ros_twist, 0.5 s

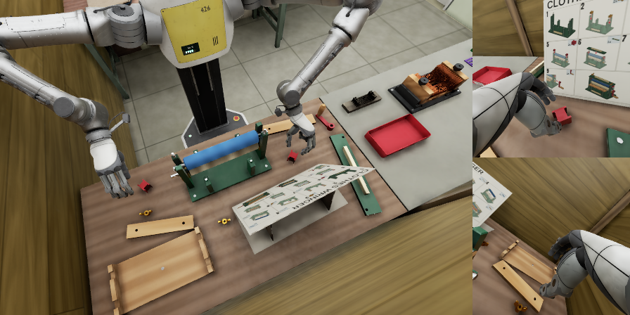R 553 -407 1049, 41 -4 -91, 91 0 41, 66, tips 12 10 134, 25 91 135, 7 92 136, -11 93 131. L 597 207 888, 24 -30 -92, -78 -63 0, 46, tips 13 -20 134, 26 -81 135, 7 -82 135, -11 -44 71. Base. Camera 914 -155 1687, -42 13 -90, 39 92 -5

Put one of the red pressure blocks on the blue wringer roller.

right_twist: {linear: {x: 0.000, y: 0.000, z: 0.000}, angular: {x: 0.00, y: 0.00, z: 0.00}}
right_gripper: {position: 0.066}
right_thumb: {thumb_x: 0.000, thumb_y: 0.000, thumb_z: 0.000}
right_index: {index_x: 0.000, index_y: 0.000, index_z: 0.000}
right_middle: {middle_x: 0.000, middle_y: 0.000, middle_z: 0.000}
right_ring: {ring_x: 0.000, ring_y: 0.000, ring_z: 0.000}
left_twist: {linear: {x: 0.018, y: -0.020, z: -0.064}, angular: {x: 0.00, y: 0.00, z: 0.00}}
left_gripper: {position: 0.046}
left_thumb: {thumb_x: 0.000, thumb_y: 0.000, thumb_z: 0.000}
left_index: {index_x: 0.000, index_y: 0.000, index_z: 0.000}
left_middle: {middle_x: 0.000, middle_y: 0.000, middle_z: 0.000}
left_ring: {ring_x: 0.000, ring_y: 0.000, ring_z: 0.000}
cmd_vel: {linear: {x: 0.000, y: 0.000}, angular: {z: 0.000}}
